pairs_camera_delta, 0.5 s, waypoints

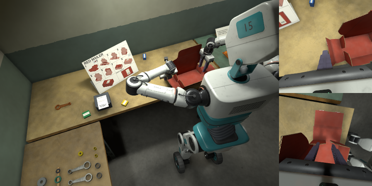R 536 -212 1378, 7 59 81, 31 76 -58, 54. L 206 -114 1279, 4 21 98, 95 -33 3, 0. Base. Camera 1895, -7 -60 -80

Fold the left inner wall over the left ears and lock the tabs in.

R: position x=+3 y=+9 z=+6 rotation rx=-1.6 ry=+0.4 rz=-0.4 grip=-1 | L: position x=+8 y=+14 z=+43 rotation rx=+1.5 ry=-1.1 rz=+0.5 | base forward=+0 left=+0 turn_left=+0.0
